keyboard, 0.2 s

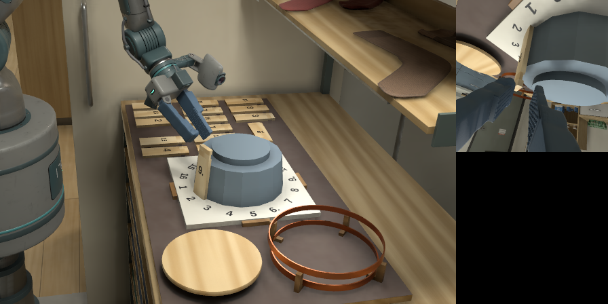R -28 543 1130, 57 64 -52, 66 2 75, 24. Base. Camera 701, 2 46 89, 100 -5 0

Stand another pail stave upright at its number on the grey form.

> a4 f5 w1 k5 e6 l1
